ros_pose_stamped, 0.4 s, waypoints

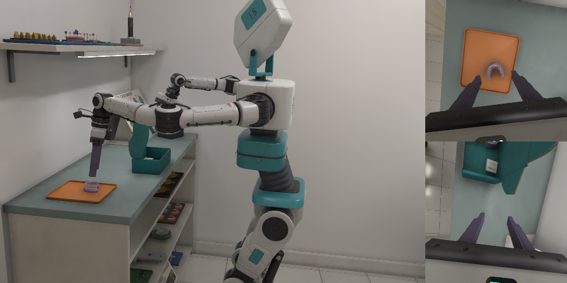R 591 -238 137, 32 18 -93, 93 11 34, 60. L 626 326 83, 14 6 -99, 39 -92 0, 81. Base. Camera -103 1579 547, 21 -95 -24, -97 -23 4
right_pose: {position: {x: 0.5906, y: -0.2382, z: 0.1370}, orientation: {x: 0.645, y: 0.741, z: 0.176, w: 0.065}}
right_gripper: {position: 0.0600}
left_pose: {position: {x: 0.6256, y: 0.3257, z: 0.0828}, orientation: {x: -0.977, y: -0.200, z: -0.074, w: 0.015}}
left_gripper: {position: 0.0809}
base: {forward: 0.0000, left: 0.0000, turn_left: 0.000}

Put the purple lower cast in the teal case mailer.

right_pose: {position: {x: 0.5906, y: -0.2382, z: 0.1369}, orientation: {x: 0.645, y: 0.741, z: 0.176, w: 0.065}}
left_pose: {position: {x: 0.6290, y: 0.3272, z: 0.0284}, orientation: {x: -0.976, y: -0.205, z: -0.076, w: 0.016}}
base: {forward: 0.0001, left: 0.0000, turn_left: 0.000}
